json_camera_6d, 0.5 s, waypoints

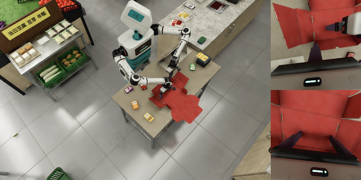R 312 40 1833, 8 48 87, -71 65 -29, 128. L 366 -136 1834, 3 56 83, -71 60 -38, 0. Base. Camera 1664, -8 -48 -88
{"right": {"position": [0.312, 0.040, 1.833], "rotation": [0.704, 0.594, -0.388, -0.705, 0.647, -0.290], "gripper": 0.128}, "left": {"position": [0.366, -0.136, 1.834], "rotation": [0.705, 0.576, -0.414, -0.709, 0.597, -0.377], "gripper": 0.000}, "base": [0.000, 0.000, 0.000]}

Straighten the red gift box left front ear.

{"right": {"position": [0.311, 0.046, 1.844], "rotation": [0.706, 0.594, -0.386, -0.704, 0.648, -0.292], "gripper": 0.128}, "left": {"position": [0.363, -0.156, 1.809], "rotation": [0.707, 0.592, -0.386, -0.707, 0.595, -0.382], "gripper": 0.000}, "base": [0.000, 0.000, 0.000]}
